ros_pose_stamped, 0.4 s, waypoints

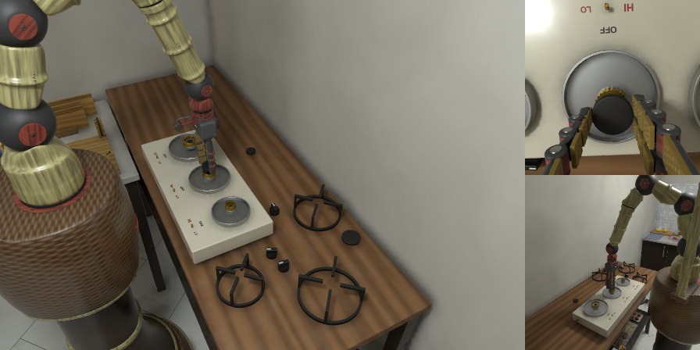R 446 182 145, 0 0 -100, -19 98 0, 46. Base. Camera 339 -890 1008, 20 73 -66, 96 -27 -1
pose: {position: {x: 0.4460, y: 0.1821, z: 0.1446}, orientation: {x: -0.097, y: 0.995, z: -0.001, w: 0.000}}
gripper: {position: 0.0459}
base: {forward: 0.0000, left: 0.0000, turn_left: 0.000}

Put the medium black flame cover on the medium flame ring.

pose: {position: {x: 0.4443, y: 0.1814, z: 0.1433}, orientation: {x: -0.097, y: 0.995, z: 0.000, w: 0.001}}
gripper: {position: 0.0344}
base: {forward: -0.0001, left: 0.0000, turn_left: 0.000}
